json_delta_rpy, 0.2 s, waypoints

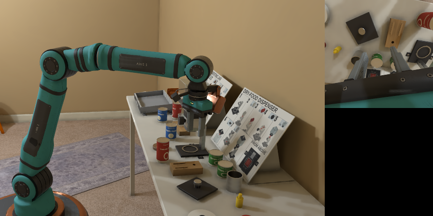R 521 -581 205, 1 1 -100, 0 100 1, 50. Camera -195 -1412 644, 54 78 -31, 83 -56 3

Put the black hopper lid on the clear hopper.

{"arm": {"position": {"x": -25.4, "y": -55.1, "z": -103.2}, "rotation": {"roll": -0.2, "pitch": -0.1, "yaw": 1.7}}}
